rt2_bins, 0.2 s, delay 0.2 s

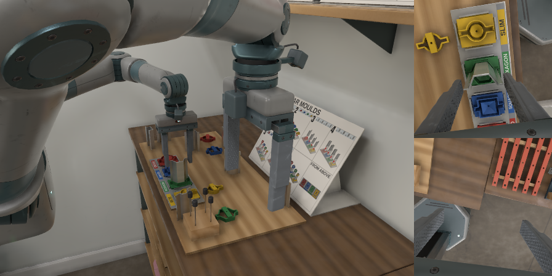R 455 -362 341, 0 0 -100, 0 -100 0, 128. L 513 187 108, -1 0 -100, -100 9 1, 69. Base. Camera 187 -776 638, 38 83 -41, 91 -42 -2

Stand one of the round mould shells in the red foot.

0 128 128 128 128 128 128 0 144 127 142 128 129 114 118 128 128 128
